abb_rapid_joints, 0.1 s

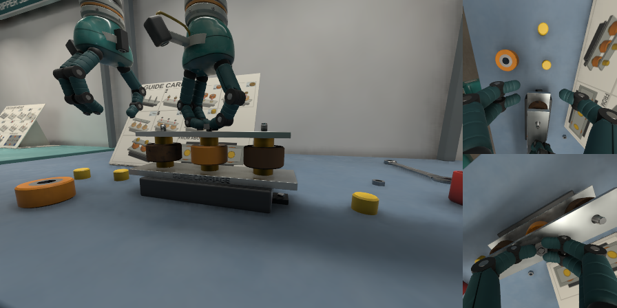R joints 126 20 -65 83 -84 102 -151, 424 129 102, 1 -1 -100, 46 89 0, 7, tips 0 -13 129, 12 10 130, -12 11 131. L joints 124 99 -77 117 -68 97 47, 425 321 135, 1 -1 -100, 100 0 1, 58, tips 0 38 136, 12 -37 137, -12 -37 137. Torso joints 371. Base. Camera 182 25 103, 95 27 -14, 27 -96 0
T_ROB_R: MoveAbsJ [126.4,19.6,-64.8,82.5,-83.7,101.5,-151.0], vmax, fine, tool0;
T_ROB_R: g_MoveTo 6.8;
T_ROB_R: Set_thumb [0.0,-13.2,129.2];
T_ROB_R: Set_index [11.5,10.3,129.9];
T_ROB_R: Set_middle [-11.5,11.0,130.7];
T_ROB_L: MoveAbsJ [124.5,99.1,-76.5,117.1,-68.0,96.7,47.2], vmax, fine, tool0;
T_ROB_L: g_MoveTo 57.6;
T_ROB_L: Set_thumb [0.0,37.8,136.4];
T_ROB_L: Set_index [11.5,-36.8,137.3];
T_ROB_L: Set_middle [-11.5,-37.1,136.9];
Set_torso [370.8];
Set_base [0.0,0.0,0.0];

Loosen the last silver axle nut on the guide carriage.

T_ROB_R: MoveAbsJ [126.4,19.5,-64.8,82.4,-83.6,101.5,-150.7], vmax, fine, tool0;
T_ROB_R: g_MoveTo 0.0;
T_ROB_R: Set_thumb [0.0,-10.8,128.3];
T_ROB_R: Set_index [11.5,9.4,129.9];
T_ROB_R: Set_middle [-11.5,8.1,129.2];
T_ROB_L: Set_thumb [0.0,37.7,136.5];
T_ROB_L: Set_index [11.5,-37.1,137.6];
T_ROB_L: Set_middle [-11.5,-37.7,137.3];
